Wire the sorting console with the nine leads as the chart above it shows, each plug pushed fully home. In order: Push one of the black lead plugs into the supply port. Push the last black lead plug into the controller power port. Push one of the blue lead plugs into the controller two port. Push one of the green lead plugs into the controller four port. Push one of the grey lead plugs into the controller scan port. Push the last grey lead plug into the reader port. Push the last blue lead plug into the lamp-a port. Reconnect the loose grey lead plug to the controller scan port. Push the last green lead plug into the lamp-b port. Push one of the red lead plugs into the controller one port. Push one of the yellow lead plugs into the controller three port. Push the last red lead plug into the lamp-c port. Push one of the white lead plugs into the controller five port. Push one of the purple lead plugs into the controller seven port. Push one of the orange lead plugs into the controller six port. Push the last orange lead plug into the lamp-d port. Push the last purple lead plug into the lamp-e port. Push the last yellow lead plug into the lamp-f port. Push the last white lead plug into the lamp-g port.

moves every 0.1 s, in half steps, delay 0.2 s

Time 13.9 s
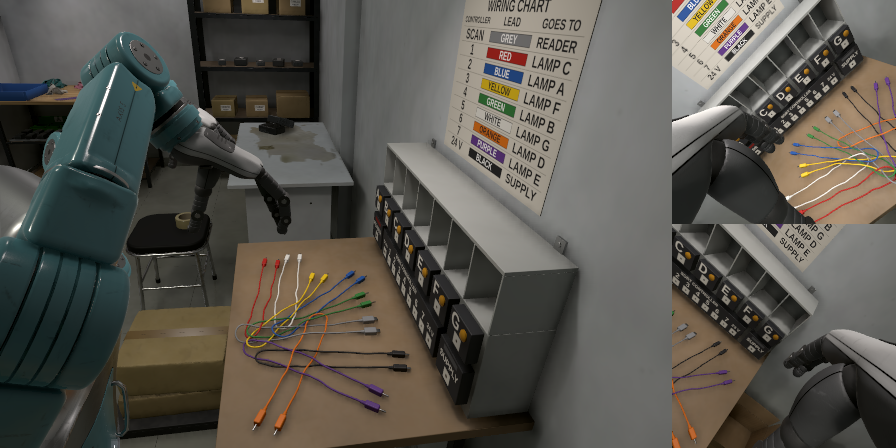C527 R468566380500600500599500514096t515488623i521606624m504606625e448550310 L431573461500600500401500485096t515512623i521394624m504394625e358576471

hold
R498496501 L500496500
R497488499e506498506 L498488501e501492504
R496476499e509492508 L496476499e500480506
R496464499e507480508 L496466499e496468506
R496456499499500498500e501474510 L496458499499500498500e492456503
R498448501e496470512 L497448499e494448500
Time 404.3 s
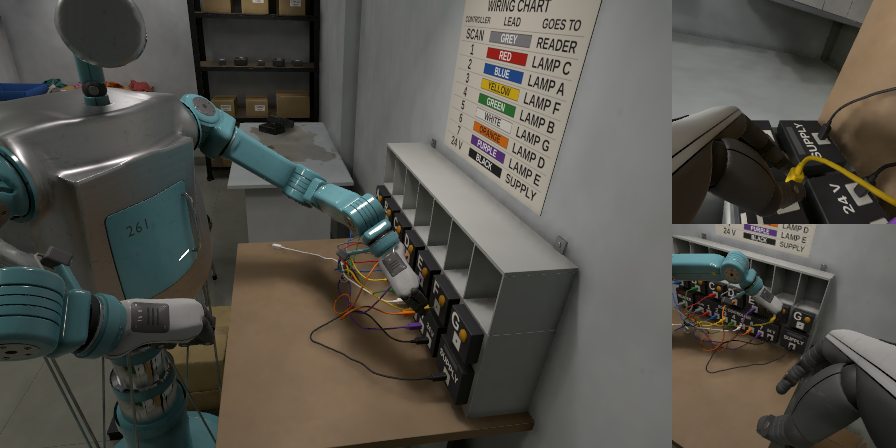C527 R452601359495586551597493522016t516525625i515569626m507544574e365545305 L547633421557581515476499597001t515465624i517443626m507454562e482601501

hold
hold
L503500501t504479492i502519492
Lt504475490i503522490
Lt505472488i504525488
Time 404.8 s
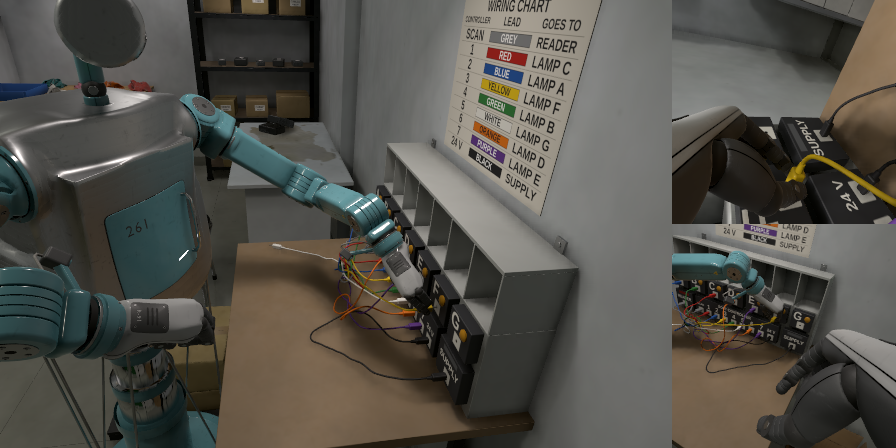C527 R451601359495586551597493522016t516525625i515569626m507544574e365545305 L549633422556581515476499597001t517465624i517443626m506455563e483601500

Lt505469486i506528486
L503500503501500502500t506465482i507532482
L505500503501502502500
L508500506500504500500
L511500509500504500500
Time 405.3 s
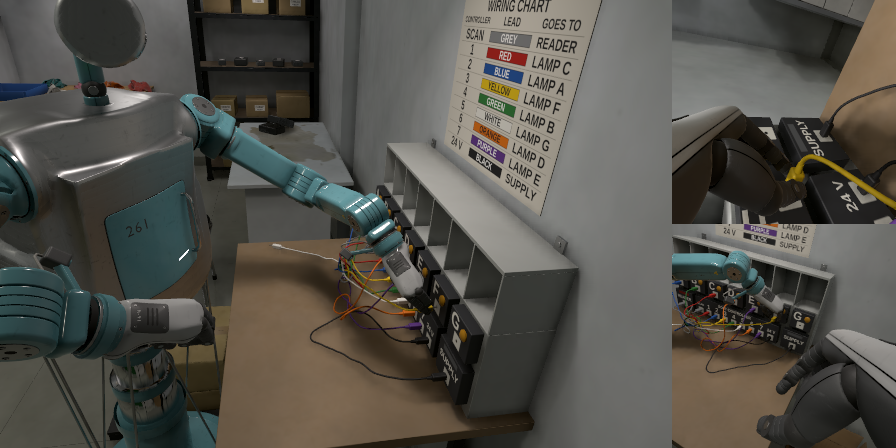C527 R451601359495586551597493522016t516525625i515569626m507544574e365545305 L549633421556581514476499597000t516464624i516443625m506455563e483601500

L516500509
L523500511
L523500513
L523498513
L525500513
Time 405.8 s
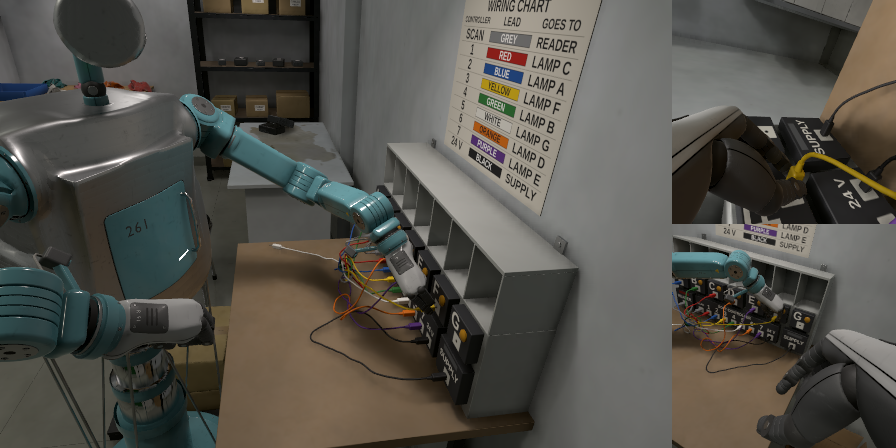C527 R451601359495586551597492522016t516525625i515569626m507544574e365545305 L551633422556582512479499598000t518464624i516443625m506455563e483600500

L523502513t502467483i507533482
hold
hold
L508502504t500474489i505526488
L502502499t500491497i502509497
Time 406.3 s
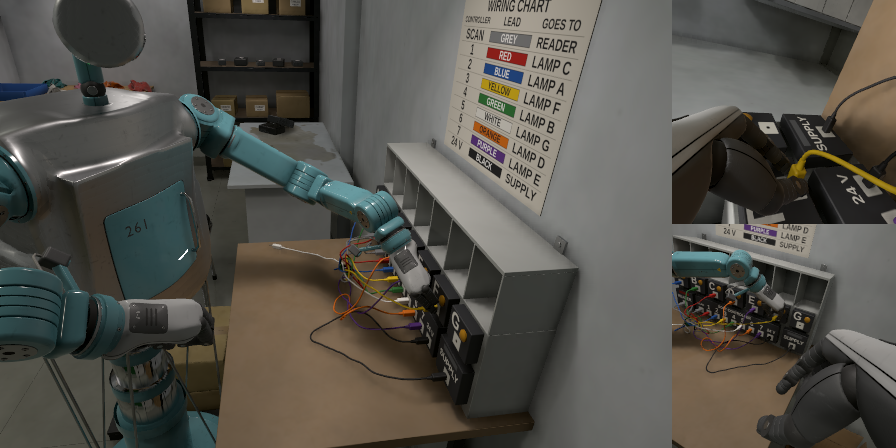C527 R451601359495586551597492522016t516525625i515569626m507544574e365545305 L552633422556582512480499598000t520464624i516443626m506455563e484599500

L500500500t501500500i500499500
L498498501t501501500
L487486498t500501500i499498500
L466470494t500501499i499498499
L442460490t500505499i500495499m500500502
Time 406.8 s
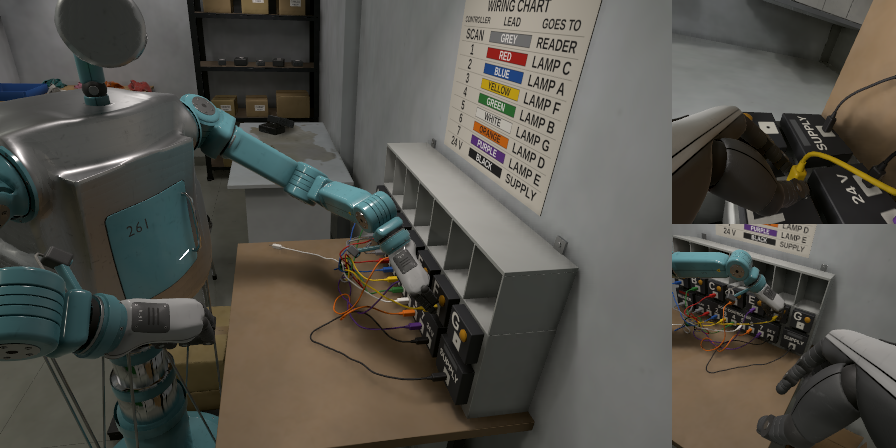C527 R452601359495586551597493522016t516525625i515569626m507544574e365545305 L552633422556582513479499598003t519466624i516440626m506455563e484600500

L424462487t498508500i500493500e498500513
L422476488t497506500m500501507
L429492490m500501504e485522501
L444500491t498501500m500501507e478532491
L462500494i499500500m500500505e484524491
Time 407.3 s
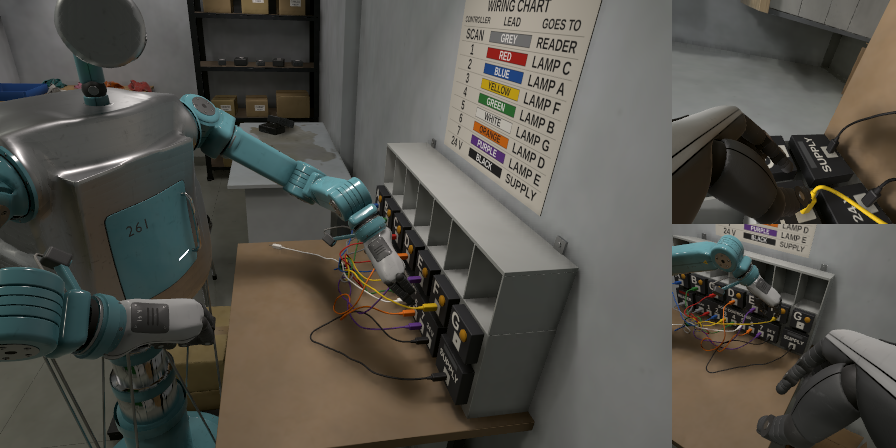C527 R451601359495586551597493522016t516525625i515569626m507544574e365545305 L537624420556582513479499598013t518473624i516434625m506456566e483600503

L482500497m500500505
L493502498
hold
Lt499500500
hold
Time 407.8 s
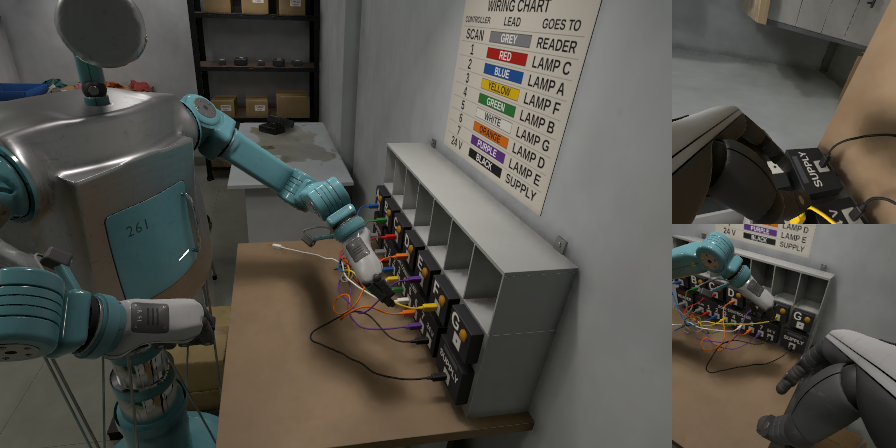C527 R452601359495586551597493522016t516525625i515569626m507544574e365545305 L528625418556582513478499598014t516474624i515433626m506457573e480605501

hold
L499500498498502501500
L494500496499504503500
L489502493497508505500
L484502489496514506500
L479502488492518507500
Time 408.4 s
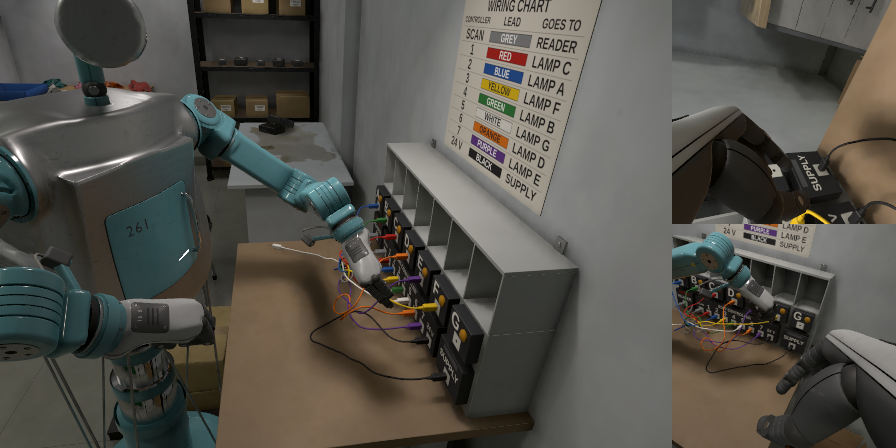C527 R451601359495586551597493522016t516525625i515569626m507544574e365545305 L527625417555583511480499598014t515474624i515433626m506457574e480605501

L474498485490520508500
L469496483487522511500
L466492480485524511500
L461488477480526511500
L458482476476528510500
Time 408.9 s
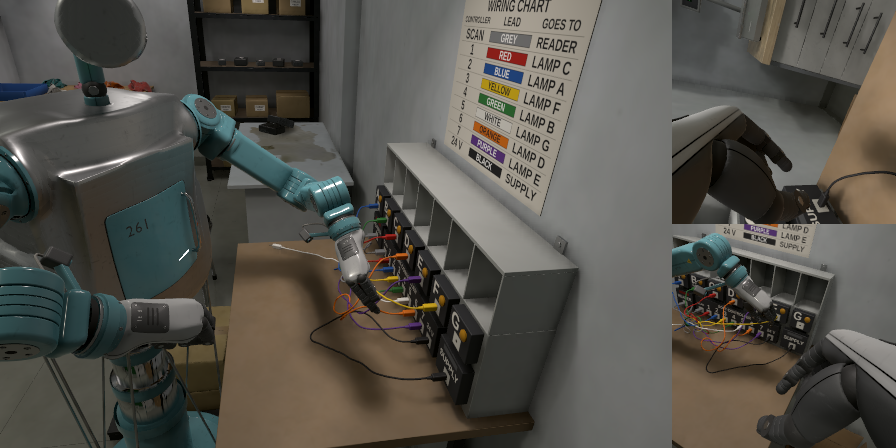C527 R451601359495586551597493522016t516525625i515569626m507544574e365545305 L521625413550587494498508600014t515474624i515433626m506457574e479606504

L454474477472528511500
L455464479468528513500
L456454481464528512500
L457444485460524511500e492498526
L461434490458520512500e492498528
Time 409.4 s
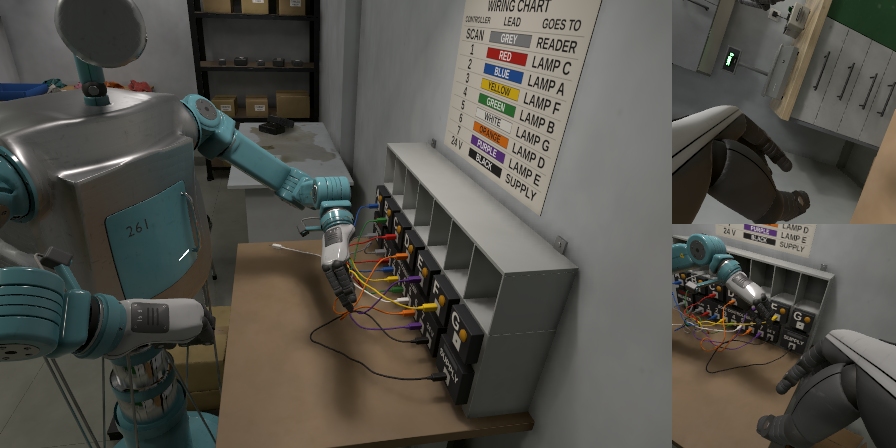C527 R451601359495586551597493522016t516525625i515569626m507544574e365545305 L509617405536585462520532592014t515474624i515433626m506457574e477607508

L467426496454516513500e490500527
L478418503451510512500e488500527
L489412510449504513500e488500527
L500410519450498515500e488500527
L513410527451492516500e486500528
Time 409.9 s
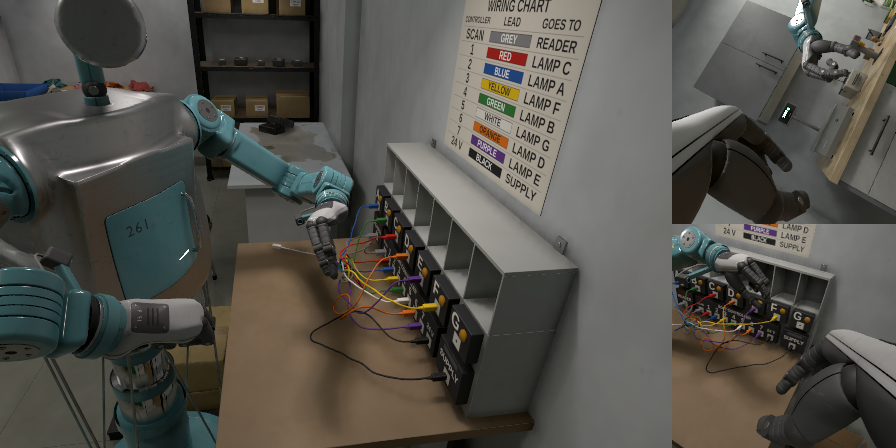C527 R452601359495586551597493522016t516525625i515569626m507544574e365545305 L500600403522568430528565571014t515474624i515433626m506457574e474606515

L526412534451486518500e486498528
L539422542456480521500e484498527
L552432548462474525500e484498527
L559446552467468528500e484498527
L566464554475466532500
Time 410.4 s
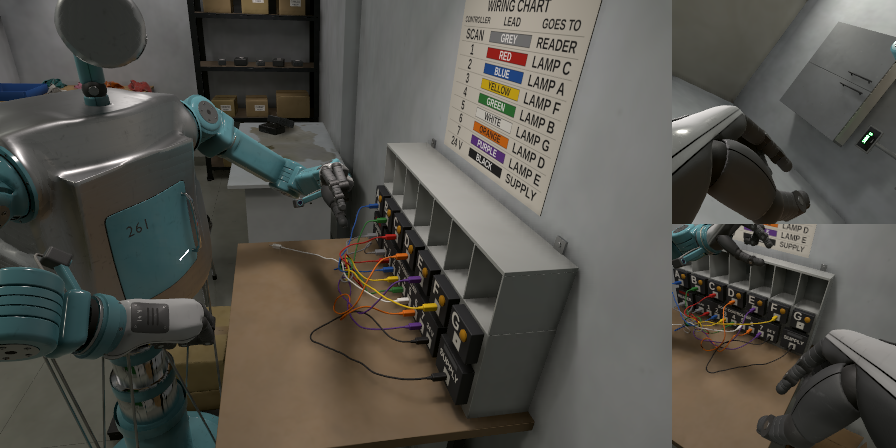C527 R451601359495586551597493522016t516525625i515569626m507544574e365545305 L505576410522535409511592538014t515474624i515433626m506457574e471605523

L570480557482466534500e485496524
L572490558487466536500e486496521
L569504555494466538500e489496518
L561518551501470540500e492494515
L551532546508474542500e492494515
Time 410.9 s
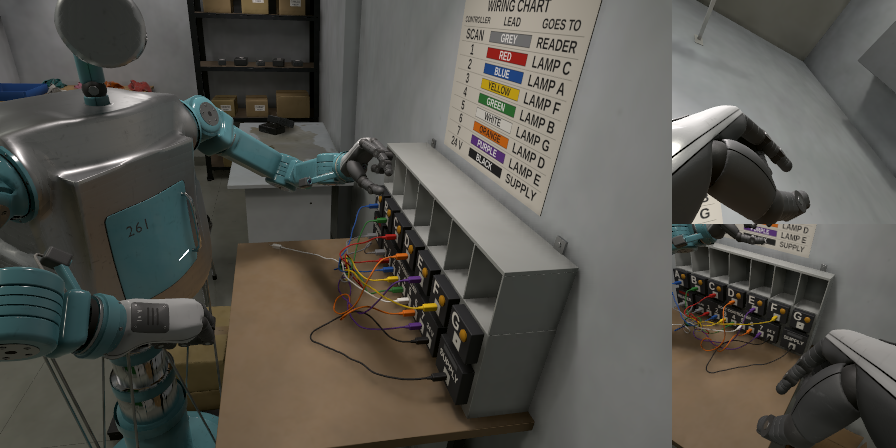C527 R451601359495586551597492522016t516525625i515569626m507544574e365545305 L525567426543526413472595515014t515474624i515433626m506457574e467604530

L537542542514480542500e492494515
L520550535518486542500e492494515
L504558530520494542500e492492515
L489560525524502540500e492492515
L475558521525508538500e494492513
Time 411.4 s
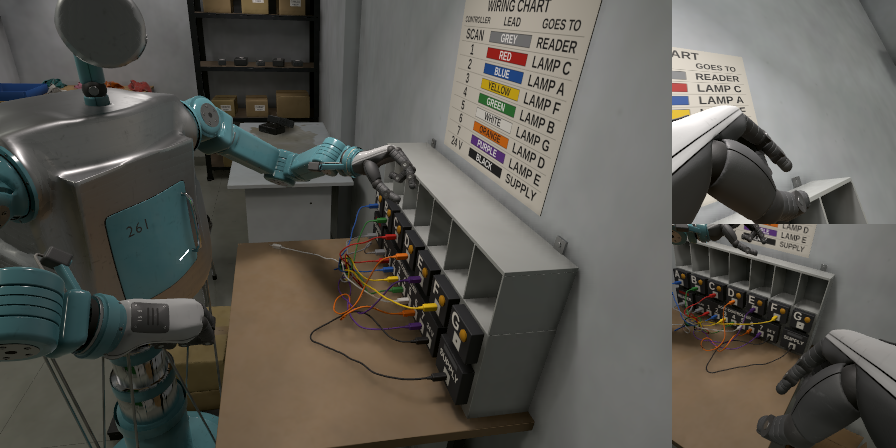C527 R451601359495586551597493522016t516525625i515569626m507544574e365545305 L535578438543551426436576515014t515474624i515433626m506457574e465602534

L463554516525512536500e496490512
L453548516526518534500e496490514
L444544515525524532500e496490512
L437536513522526528500e496490512
L434528511519528525500e497490509
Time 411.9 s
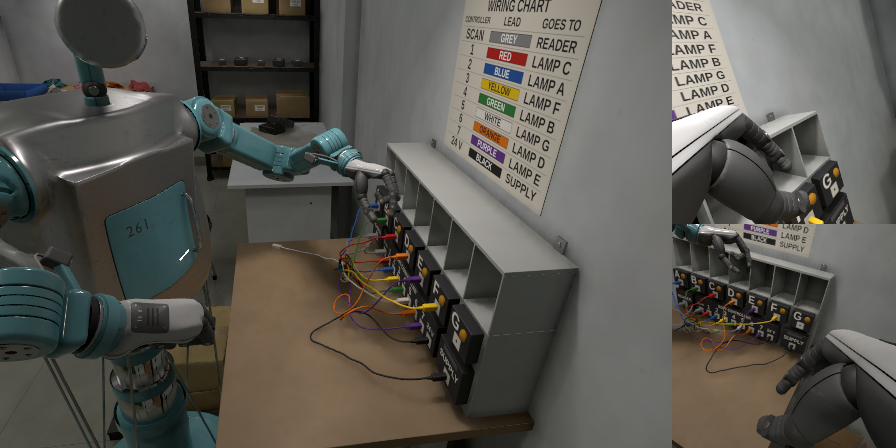C527 R451601359495586551597493522016t516525625i515569626m507544574e365545305 L525593444515577438419546537014t515474624i515433626m506457574e463600538

L433522514518530523500e499492509
L435516515515532520500e499492509
L437512515512530517500e498492507
L441506513509528516500e497494505
L446504514509528514500e499494504
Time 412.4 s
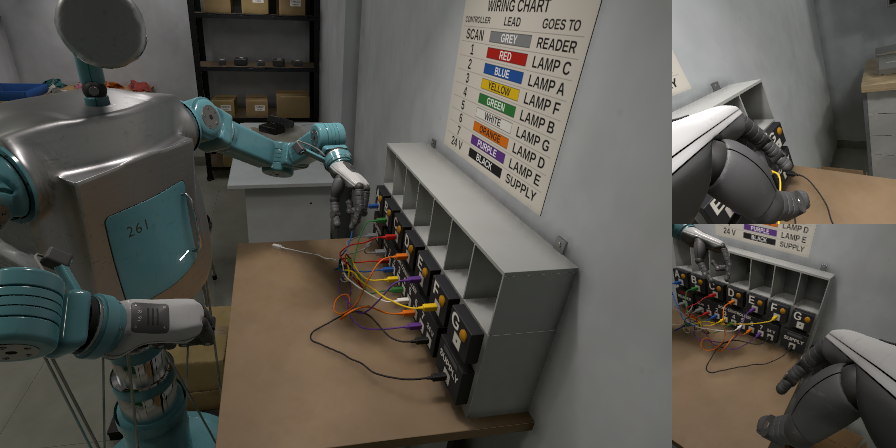C527 R452601359495586551597493522016t516525625i515569626m507544574e365545305 L506600447483586451425521563014t515474624i515433626m506457574e462598541

L452500514508526510500e499494504
L460500513505522509500e499496504
L468498511504518507500e499496504
L475498508504514505500e501498502
L483498506501510504500
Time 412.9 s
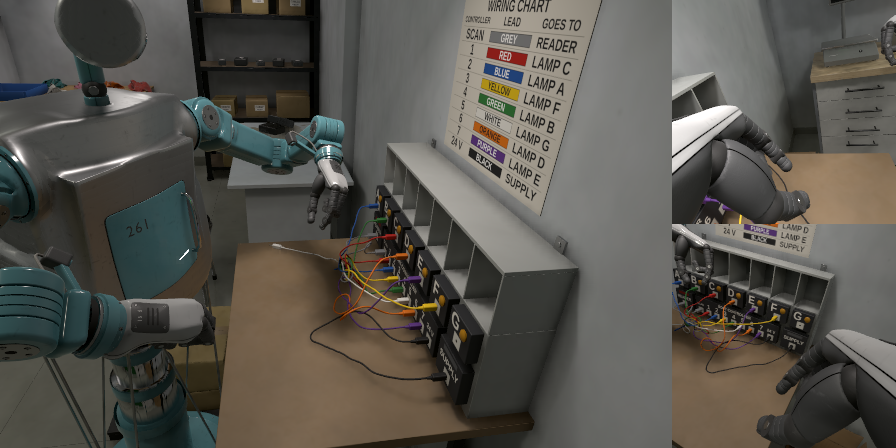C527 R452601359495586551597493522016t516525625i515569626m507544574e365545305 L493601451466586462439511578014t515474624i515433626m506457574e461596543

L491500503
L496500501501502502500
hold
hold
L518512504501490496500
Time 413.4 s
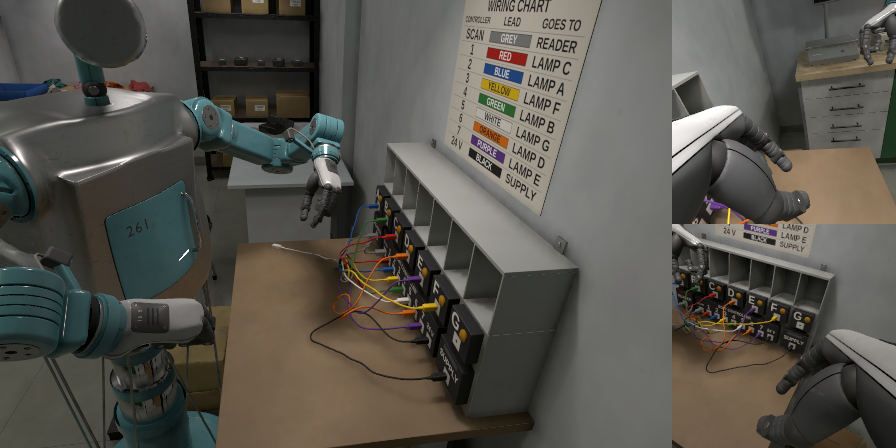C527 R451601359495586551597493522016t516525625i515569626m507544574e365545305 L489600452461585466445508583014t515474624i515433626m506457574e461596543

L539524508503478489500
L561538511504464482500
L577546515507454477500
L584550518511448475500
L584552518515446474500e487532485
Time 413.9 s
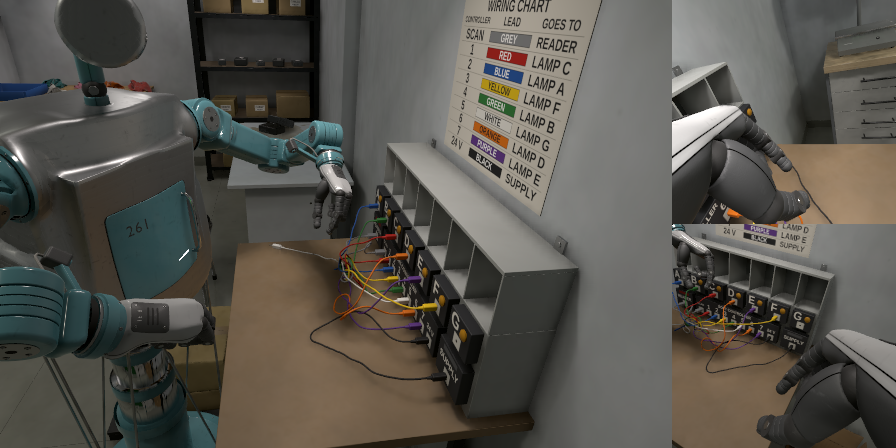C527 R451601359495586551597493522016t516525625i515569626m507544574e365545305 L497605454472588463434510574014t515474624i515433626m506457574e458596544

L578550518519444475500
L568544522522442478500
L554536524523442482500
L540532527527444485500
L523526532530444488500
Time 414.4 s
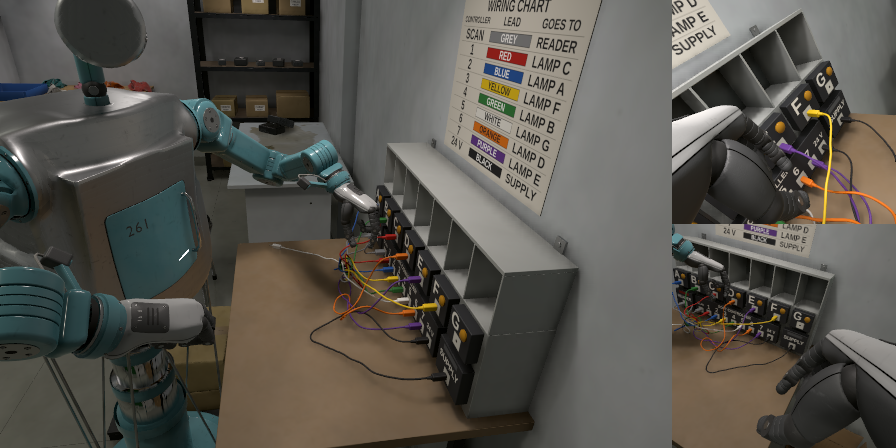C527 R452601359495586551597493522016t516525625i515569626m507544574e365545305 L520619460511596474408519533014t515474624i515433626m506457574e456604540

L506522538532442494500
L488520546531442498500
L475520552528444503500
L471516546523458505500
L475512534516472505500
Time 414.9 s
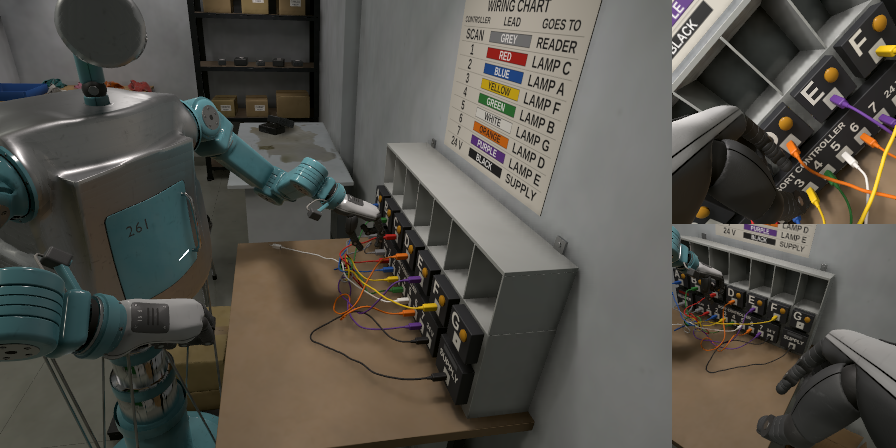C527 R452601359495586551597493522016t516525625i515569626m507544574e365545305 L523626472521597508403522490014t515474624i515433626m506457574e459612528

L480506523509480503500e492520475
L484506520509480503500e448568427
L480510530511478507500e429578408
L468518542514474510500e429562418
L452526564516464511500e421552421
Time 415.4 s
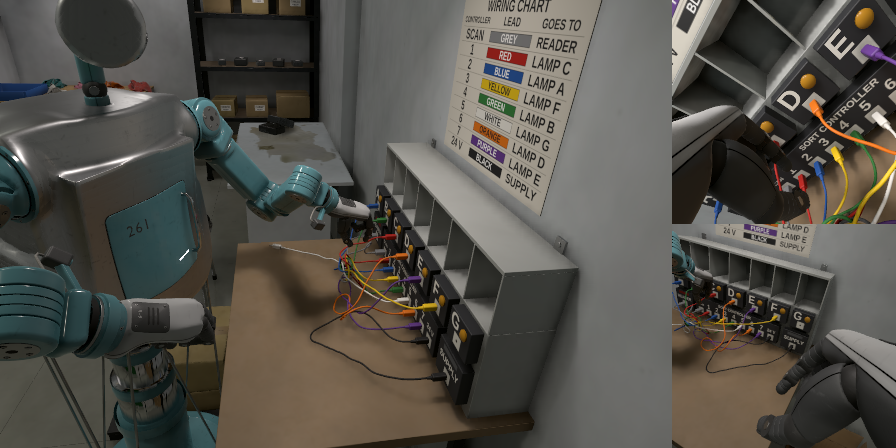C527 R452601359495586551597493522016t516525625i515569626m507544574e365545305 L517629480513596523407520469014t515474624i515433626m506457574e456620518

L435534583518456515500e412544426
L427540590517456520500e415530448
L425540590515458518500e426516474
L425542592513460519500e434510490
L425542590508464518500e438506504
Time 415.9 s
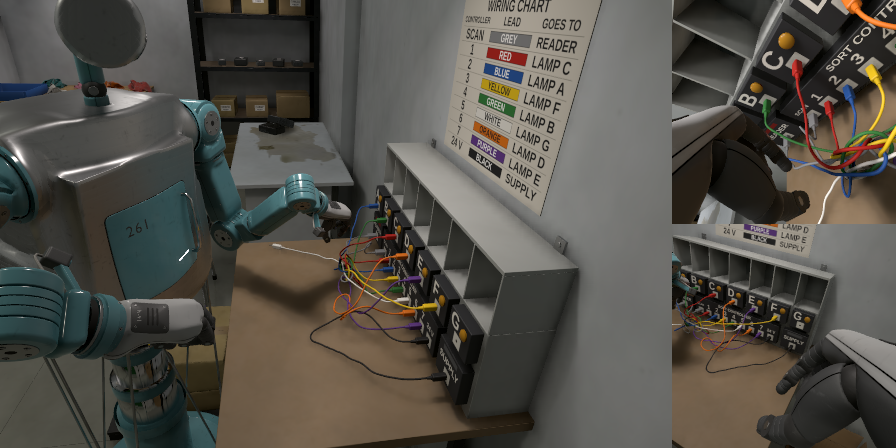C527 R451601359495586551597493522016t516525625i515569626m507544574e365545305 L503635497493593535418515445014t515474624i515433626m506457574e435633499

L424542589506466517500e441502511
L422540589506468517500e442498517
L419540586504468518500e442494521
L418538584501470516500
L421536579501474515500
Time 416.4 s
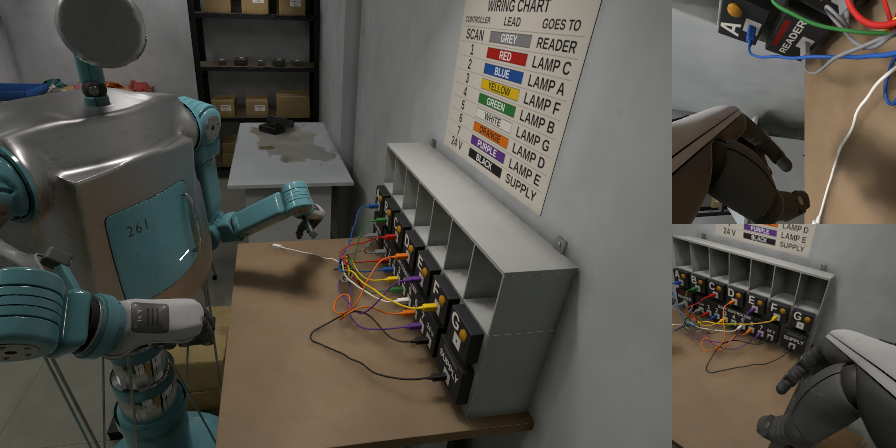C527 R451601359495586551597493522016t516525625i515569626m507544574e365545305 L479647523464587533441506420014t515474624i515433626m506457574e418634500

L428534570500476513500
L443534557499480511500
L463534540500486506500
L481534519
L493530504
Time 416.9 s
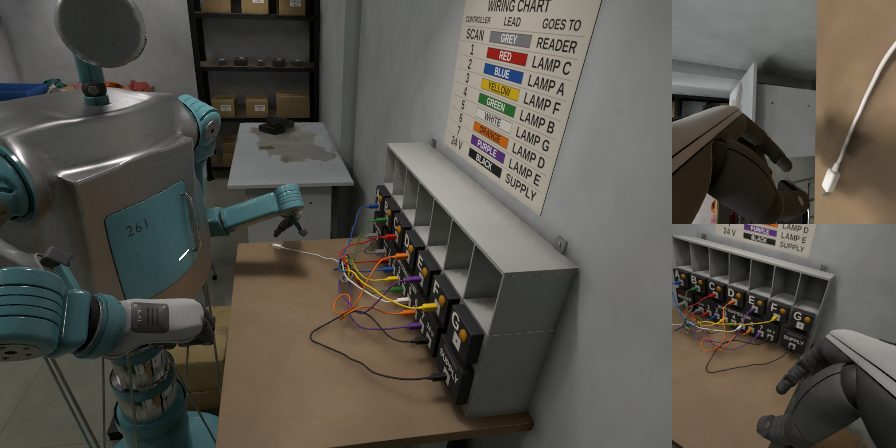C527 R451601359495586551597493522016t516525625i515569626m507544574e365545305 L460656540448582523459500409014t515474624i515433626m506457574e405632504

hold
hold
hold
L503522501503496508500
L504542501507490515500
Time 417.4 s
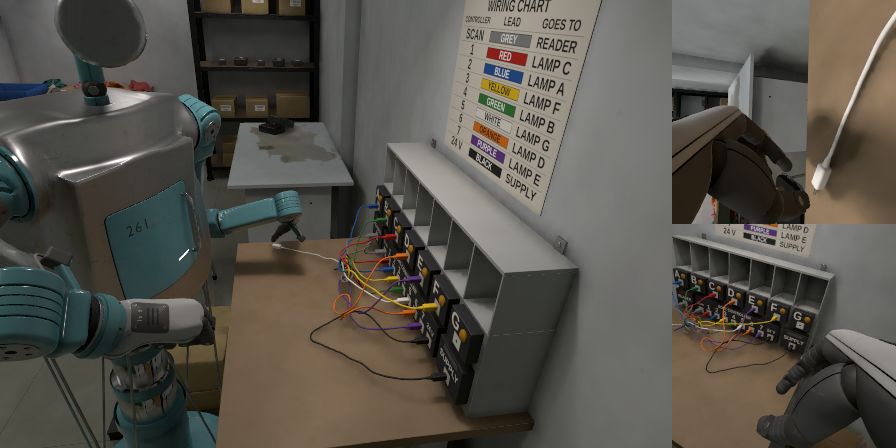C527 R452601359495586551597493522016t516525625i515569626m507544574e365545305 L459661542447582523461500408014t515474624i515433626m506457574e403632503

L506546500508488516500
L504536499506492513500e528506501
L502522499503496508500
hold
hold
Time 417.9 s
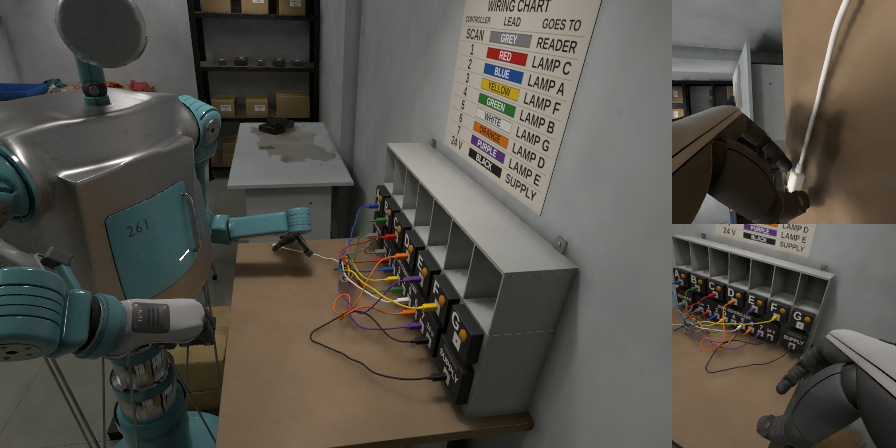C527 R452601359495586551597493522016t516525625i515569626m507544574e365545305 L459670542437574522467500406014t515474624i515433626m506457574e408633502

hold
Lt501496500i501506500
L500500500
Li501507500
Lt500496500i501507499
Li501507499
Lt500497500i501507499
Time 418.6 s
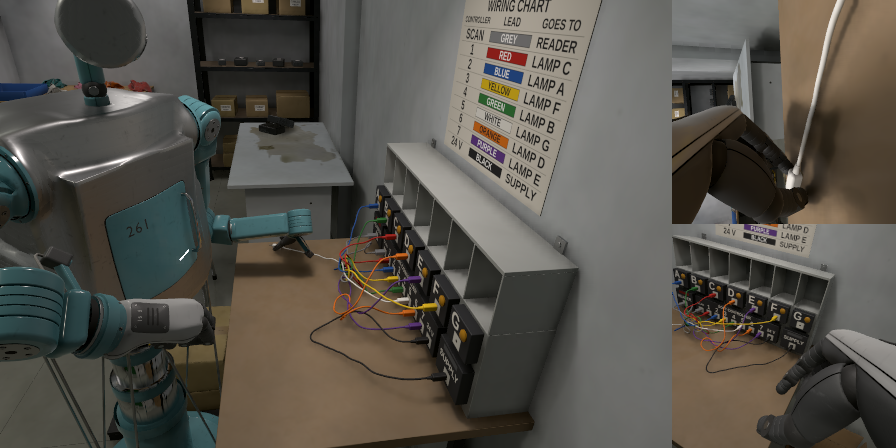C527 R451601359495586551597493522016t516525625i515569626m507544574e365545305 L459670542436574522468500405008t515470624i515437626m506457574e409633502

Lt500497500i501505500
Lt500497500i501505500
Lt500498500i500504499
Lt501494498i502508497m500500498
Lt501489496i502513495m500500497
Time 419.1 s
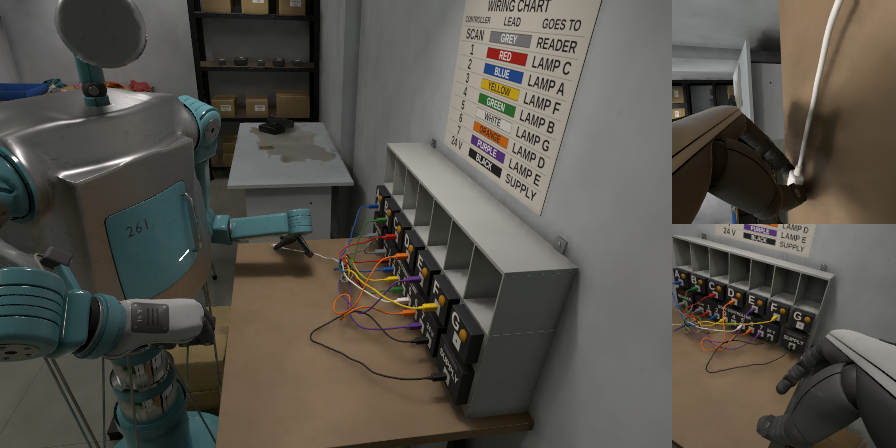C527 R451601359495586551597493522016t516525625i515569626m507544574e365545305 L459670542436574522467500405003t515467624i516442626m506457574e409633502

Lt501488496i502513495m500500497
Lt501487496i502514495m500500497
Lm500500497
Lm500500497
Lm500500497
hold
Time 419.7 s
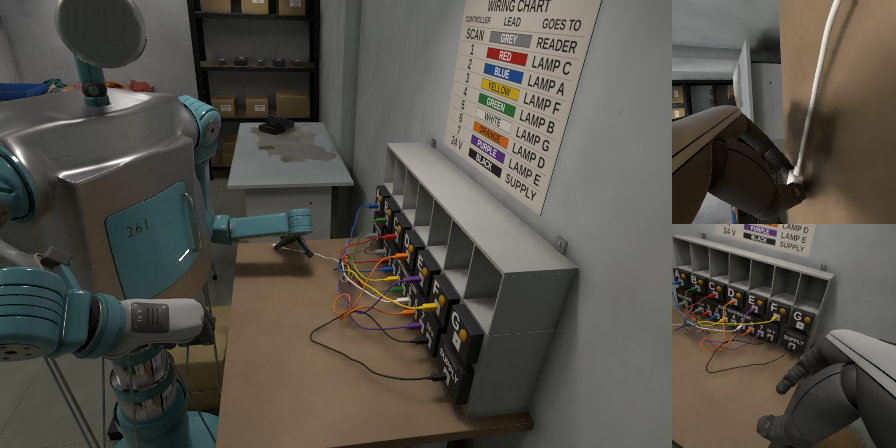C527 R451601359495586551597493522016t516525625i515569626m507544574e365545305 L459670542436574522467500405001t515466624i516443626m506456570e409633502

Lm500500497
hold
Lm500500497
hold
L500498500t502485495i503517493m500499498
L499480498500504500500t503476491i505526488
L501462496500510500500t503475490i505526487
L503464491500528500500t502482494i503518492
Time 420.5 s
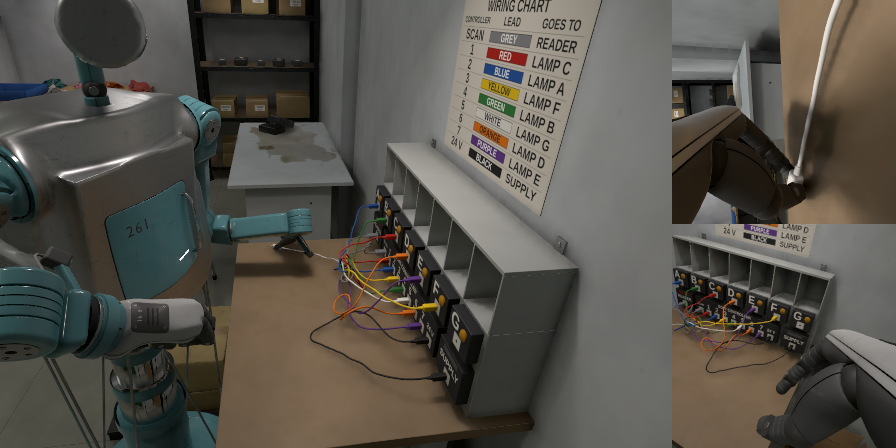C527 R452601359495586551597493522016t516525625i515569626m507544574e365545305 L459669542436574522467500406002t515466624i516444625m506456564e409633502

L504476486500546500500t502487496i502513495m500500499
L505486484500558500500
L504490482500562500500t502485495i503515494e427466541
L504492482499564498500t502481494i503518493e430456561
L503494482497564499500t503479492i504521491e433446571
